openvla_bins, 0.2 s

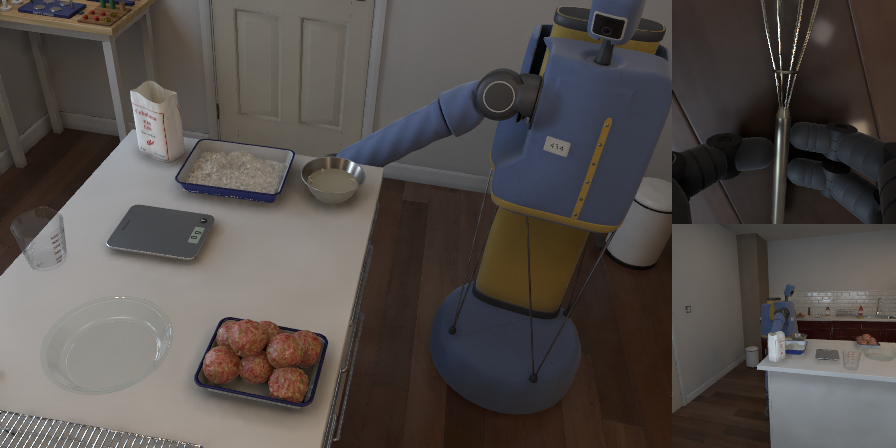R -39 415 2502, -6 77 63, 83 39 -40, 9, tips 0 -18 158, 15 13 160, -15 13 159. Base. Camera 1890, 6 -78 -62

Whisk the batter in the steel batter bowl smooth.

128 127 127 128 128 128 0 128 136 125 128 123 125 128 122 126 128 128 128
